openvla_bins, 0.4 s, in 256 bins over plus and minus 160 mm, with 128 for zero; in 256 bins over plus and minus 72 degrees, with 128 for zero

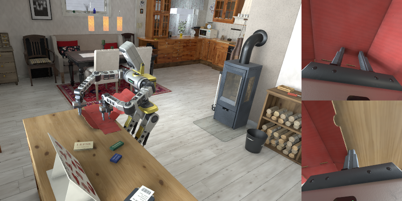R -637 119 1951, -7 92 39, -84 16 -52, 0. L -397 159 1943, -6 92 40, 83 -18 54, 44. Base. Camera 1795, 6 -91 -40

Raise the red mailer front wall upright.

143 104 126 129 129 126 0 128 128 128 128 128 128 102 128 128 128
